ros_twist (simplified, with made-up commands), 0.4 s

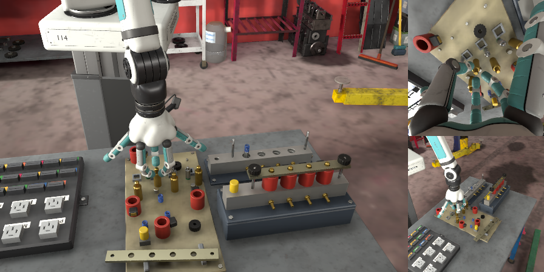R 420 221 925, 0 1 -100, 98 21 0, 23, tips 0 -19 147, 112 -37 130, 11 16 147, -11 16 147, -109 -35 133. Camera 1068 368 1477, -81 -5 -58, -6 100 1

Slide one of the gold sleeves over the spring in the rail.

twist: {linear: {x: 0.000, y: -0.001, z: -0.036}, angular: {x: -0.01, y: 0.01, z: 0.00}}
gripper: {position: 0.017}
thumb: {thumb_x: 0.000, thumb_y: 0.011, thumb_z: 0.000}
index: {index_x: 0.000, index_y: 0.000, index_z: 0.000}
middle: {middle_x: -0.005, middle_y: -0.009, middle_z: 0.000}
ring: {ring_x: 0.006, ring_y: -0.008, ring_z: 0.000}
little: {little_x: 0.000, little_y: 0.000, little_z: 0.000}
